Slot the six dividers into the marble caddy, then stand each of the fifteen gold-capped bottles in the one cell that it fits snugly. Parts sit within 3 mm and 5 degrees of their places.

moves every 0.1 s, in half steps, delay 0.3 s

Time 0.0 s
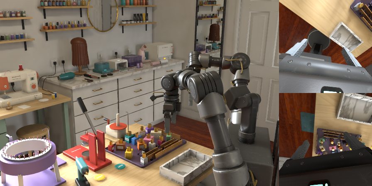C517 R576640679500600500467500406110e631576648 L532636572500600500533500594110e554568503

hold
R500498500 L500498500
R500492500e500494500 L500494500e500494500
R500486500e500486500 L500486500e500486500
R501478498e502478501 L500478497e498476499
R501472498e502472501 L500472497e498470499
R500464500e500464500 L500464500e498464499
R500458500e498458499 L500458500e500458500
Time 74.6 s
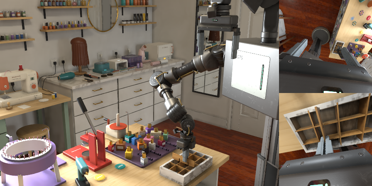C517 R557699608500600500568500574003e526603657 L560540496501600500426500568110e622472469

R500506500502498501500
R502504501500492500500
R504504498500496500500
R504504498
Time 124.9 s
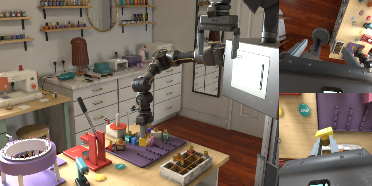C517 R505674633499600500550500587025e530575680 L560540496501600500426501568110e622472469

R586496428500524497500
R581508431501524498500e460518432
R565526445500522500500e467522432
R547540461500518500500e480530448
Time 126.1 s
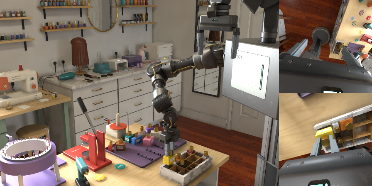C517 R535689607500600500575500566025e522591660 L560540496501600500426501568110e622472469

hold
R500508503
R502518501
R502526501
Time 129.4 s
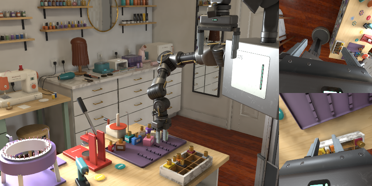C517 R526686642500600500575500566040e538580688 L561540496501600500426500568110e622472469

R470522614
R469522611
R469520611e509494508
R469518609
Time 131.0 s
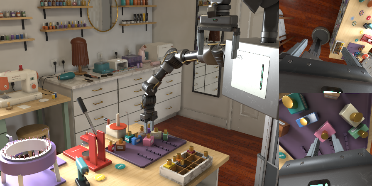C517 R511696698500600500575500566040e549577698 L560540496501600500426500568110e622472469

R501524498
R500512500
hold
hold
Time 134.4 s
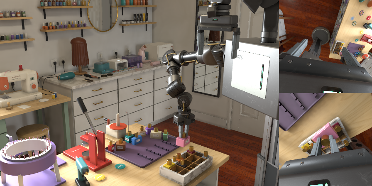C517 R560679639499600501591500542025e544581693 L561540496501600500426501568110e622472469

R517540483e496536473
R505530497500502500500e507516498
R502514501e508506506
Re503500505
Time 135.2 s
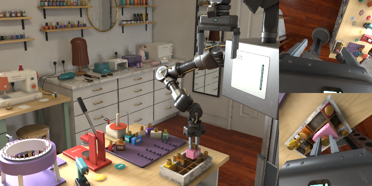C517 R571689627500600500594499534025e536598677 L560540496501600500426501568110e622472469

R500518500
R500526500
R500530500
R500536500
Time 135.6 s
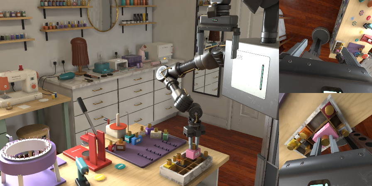C517 R570690626500600500594499534025e537598677 L560540496501600500426500568110e622472469

R500538500
R501534498
R500524500
R500512500
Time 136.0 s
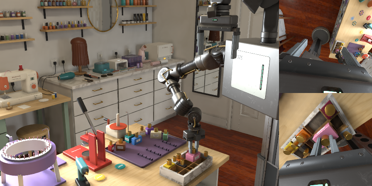C517 R570697627501600501594499533025e539601678 L560540496501600500426500568110e622472469

hold
hold
R500500500500500500510
R500500500500500500508
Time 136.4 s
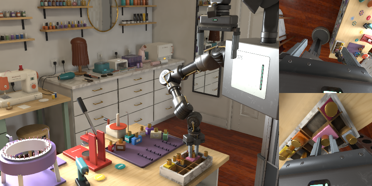C517 R570702626500600500594500533025e542603679 L560540496501600500426500568110e622472469

hold
hold
R501488498
R500464500
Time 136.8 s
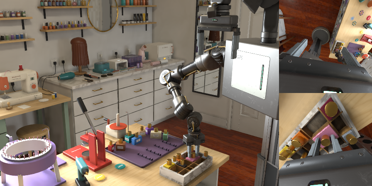C517 R570702626500600500594500533035e542603679 L560540496501600500426500568110e622472469

R500442500
R499430502e469468488
R496436512e476462498
R491448531502498501500
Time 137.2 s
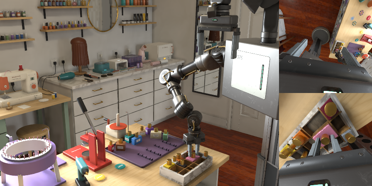C517 R570699626500600500594500533033e541602679 L560540496501600500426500568110e622472469

R484466559501498498503
R472480586500498500500
R466494603500498500500
R463504614500496500500
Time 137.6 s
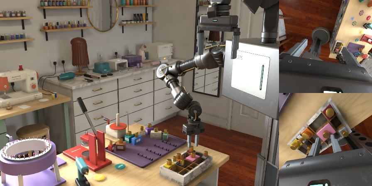C517 R569686629500600500594500534033e538594681 L560540496501600500426500568110e622472469

R461512612
R459514611499496502500
R459518611
R459520611
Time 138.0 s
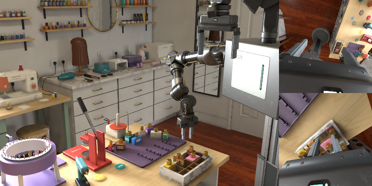C517 R563684648501600501594499535036e554578700 L561540497500600500426500568110e622472469

R461522610500498500500
R461522610500496500500
R461522612
R464522609
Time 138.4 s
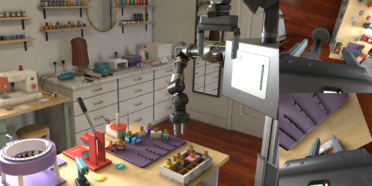C517 R555688671500600500593500537036e564567708 L560540496501600500426500568110e622472469

R463520606502498501500
R463518604502496501500
R469514590500496500500
R479508568
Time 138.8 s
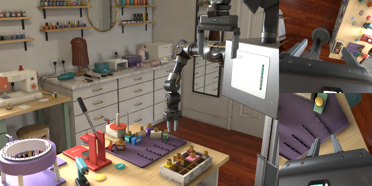C517 R547693694500600500592500539036e566565709 L560540496500600500426500568110e622472469

R486502540502498501500
R495500516
hold
R501500498
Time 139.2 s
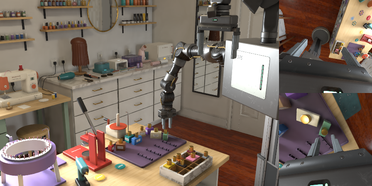C517 R541696712500600500591500541036e565568708 L560540496501600500426500568110e622472469

hold
R500504500
R498520499
R498536499498500499500
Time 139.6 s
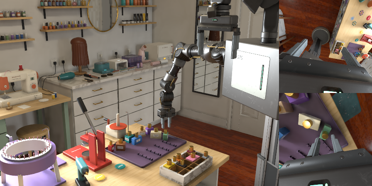C517 R540696714500600501591500542036e565569708 L561540496501600500426500568110e622472469

R498542499e475536483
R498536499e475530483
R498524499e486520489
R502512501
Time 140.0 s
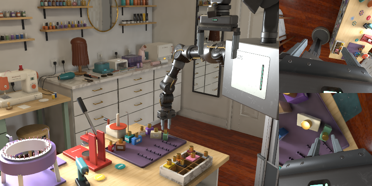C517 R540700714500600500591500542036e563572706 L561540496500600500426500568110e622472469

R502504501
hold
hold
R500500500500500500464
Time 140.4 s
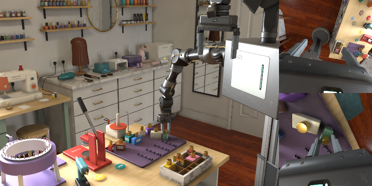C517 R539705714500600500591500542036e560576704 L560540496501600500426501568110e622472469

hold
hold
hold
R501496498
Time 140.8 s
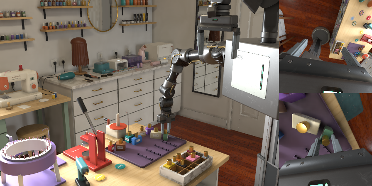C517 R539706714500600500591500542031e560577704 L560540496501600500426500568110e622472469

R501478498
R501454498
R501428493500504500500
R501414483500506500500
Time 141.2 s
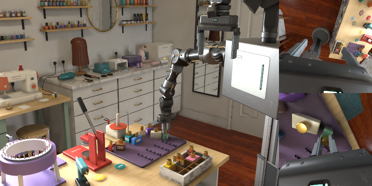C517 R540705714500600500591500542021e560577704 L560540496501600500426500568110e622472469

R504414463500508500500
R508424442500510500500
R508438419500512500500
R510450405498512499500
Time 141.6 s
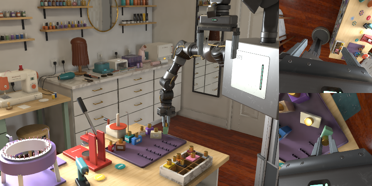C517 R540690712500600500592500539021e566566708 L560540496501600500426501568110e622472469

R510462395498512499500
R512470392498512499500
R512476389498512499500
R512480389500512500500
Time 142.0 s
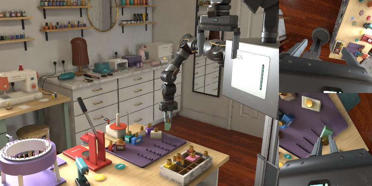C517 R542678695500600501595500531021e573558711 L561540496501600500426501568110e622472469

R512484389500512500500
R512488389500510500500
R513490388498510499500
R512492386498510499500
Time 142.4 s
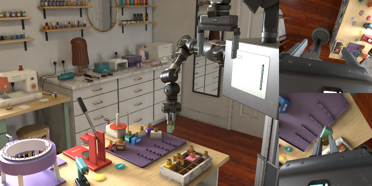C517 R544673673500600501597500523021e569559710 L561540496501600500426501568110e622472469

R511494388500512500500e412560440
R511496388500512500500e402558427
R511498388500512500500e397560407
R515500386501512498500e390556388
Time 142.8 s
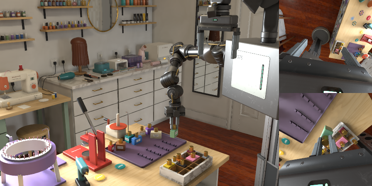C517 R546671650500600500599500516021e558569704 L560540496501600500426501568110e622472469

R515504386501512498500e384540366
R513506388500512500500e387516347
R512510389500512500500e398500333
R512516392500514500500e420500331
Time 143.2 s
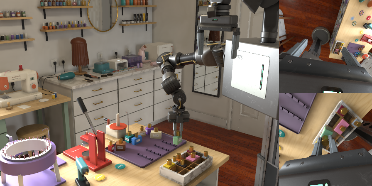C517 R549671627500600500600500507021e537581686 L560540496501600500426501568110e622472469

R511528396501514498500
R512538405500514500500
R510550426498512499500
R508558452498510499500
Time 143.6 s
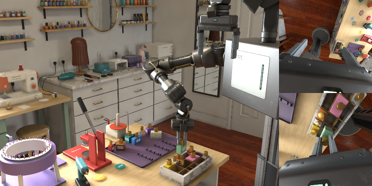C517 R551674605500600500600500498021e516583653 L560540496501600500426501568110e622472469

R503554477
R501544493499502502500
R498526499
hold
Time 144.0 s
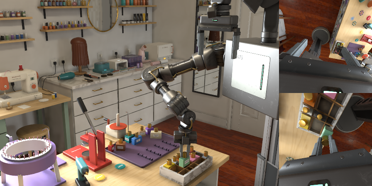C517 R553685591501600500600499491021e514592634 L560540496501600500426500568110e622472469

hold
hold
hold
R502508501
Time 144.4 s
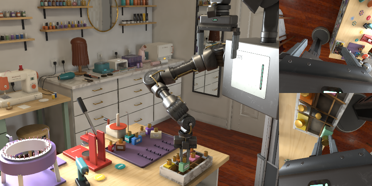C517 R553690591500600500600500490021e516597634 L560540496501600500426500568110e622472469

R502518501
R503526500
R500532500e507516501
R500536500
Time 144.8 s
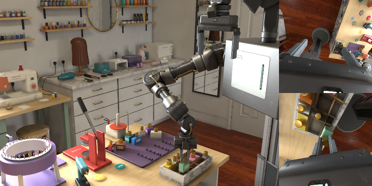C517 R553691591500600500600500490021e517597635 L560540496501600500426500568110e622472469

R500538500
R500534500
R500526500
R500514500
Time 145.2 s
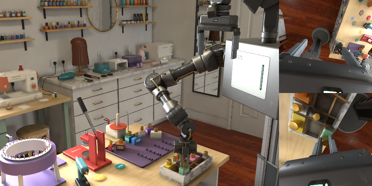C517 R553698591500600500600500490021e518601635 L560540496501600500426500568110e622472469

hold
hold
hold
R502498501500500500510
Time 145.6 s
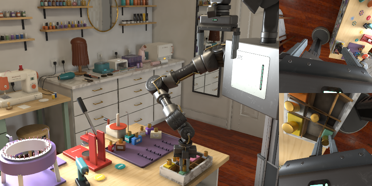C517 R553702591500600500600500490021e520604636 L560540496501600500426500568110e622472469

R502500501500500500508
hold
R500500500
R500486500
R500466500
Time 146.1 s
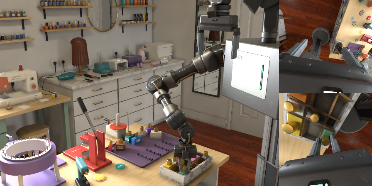C517 R553702591500600500600500490031e520604636 L560540496501600500426500568110e622472469

R500442500
R499424502
R497418510
R493428528e479442514
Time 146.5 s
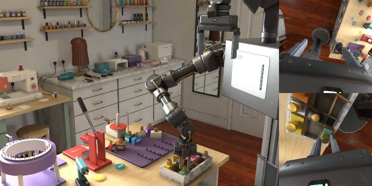C517 R553698591500600500600500490029e519603636 L560540496501600500426500568110e622472469

R489444552
R483458579
R479474599
R476488609
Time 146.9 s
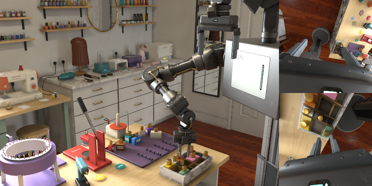C517 R552682594500600500600500490029e515593637 L560540496501600500426500568110e622472469

R475500611500500500511
R477506612
R478510611
R476514609e585460612
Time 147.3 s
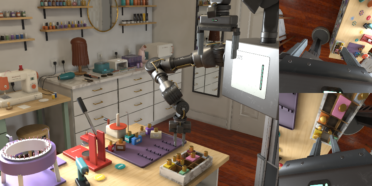C517 R548678614500600500600500490029e520584660 L560540496501600500426500568110e622472469

R475516608
R473518610
R475520611
R476522609500500500500
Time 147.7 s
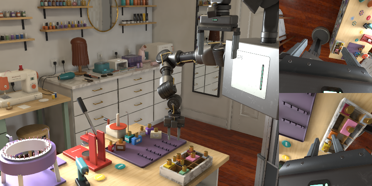C517 R543680637500600500600500490040e536578687 L561540496500600500426500568110e622472469

R476522609
R476522609
R475522608
R476522609
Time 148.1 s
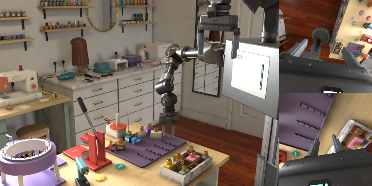C517 R538685659501600500600499490040e551571700 L560540496501600500426500568110e622472469

R475522608
R476522609
R476520609
R476520609
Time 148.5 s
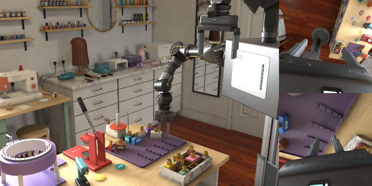C517 R533689682501600500600499490040e559568705 L560540496500600500426500568110e622472469

R476518606
R477516602
R479512586e478518485
R485506563
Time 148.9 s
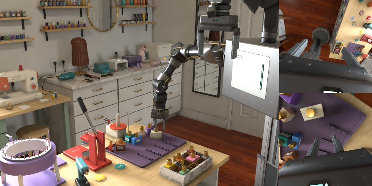C517 R528694704500600500600499490040e560569705 L560540496500600500426500568110e622472469

R488502537
R498500519
hold
hold
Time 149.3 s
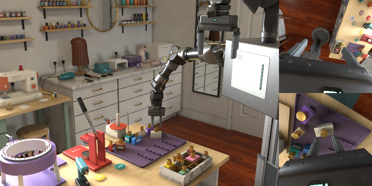C517 R524696720500600500600500490040e556573702 L560540496501600500426500568110e622472469

hold
R500520500
R500538500
R501544498
